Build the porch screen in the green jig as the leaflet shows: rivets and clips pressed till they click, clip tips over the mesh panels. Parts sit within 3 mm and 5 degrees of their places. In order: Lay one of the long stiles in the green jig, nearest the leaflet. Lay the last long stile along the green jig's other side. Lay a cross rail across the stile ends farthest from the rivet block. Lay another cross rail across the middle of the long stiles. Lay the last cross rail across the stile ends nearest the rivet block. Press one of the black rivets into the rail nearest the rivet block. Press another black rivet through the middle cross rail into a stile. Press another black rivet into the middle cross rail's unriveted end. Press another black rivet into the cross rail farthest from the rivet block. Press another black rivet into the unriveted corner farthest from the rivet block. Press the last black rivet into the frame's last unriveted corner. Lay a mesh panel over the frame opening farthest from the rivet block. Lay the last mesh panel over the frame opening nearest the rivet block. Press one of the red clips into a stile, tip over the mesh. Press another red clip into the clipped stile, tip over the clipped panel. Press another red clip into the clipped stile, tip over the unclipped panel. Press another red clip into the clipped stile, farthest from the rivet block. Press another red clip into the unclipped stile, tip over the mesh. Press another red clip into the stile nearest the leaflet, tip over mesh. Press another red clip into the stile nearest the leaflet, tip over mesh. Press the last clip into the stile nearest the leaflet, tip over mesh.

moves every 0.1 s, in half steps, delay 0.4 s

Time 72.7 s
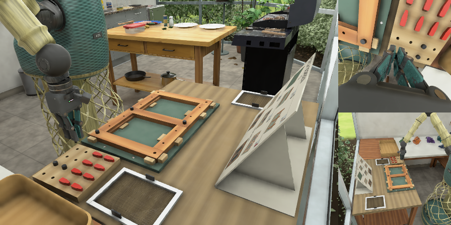C528 R418599407500600499452499412007e350446434

R568500611e592482551
R566500612e590484555
R564498609501502498500e589486559
R564500609e585490562
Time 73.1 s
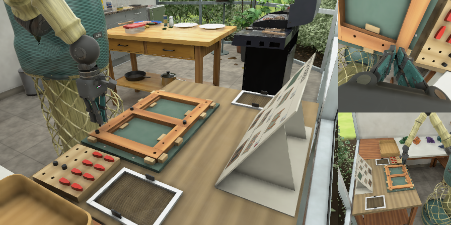C528 R431599430500600499451499413007e371439443

R566500610e579492566
R566500610503502499500e575496566
R566498610e570498568
R566498610e567500570
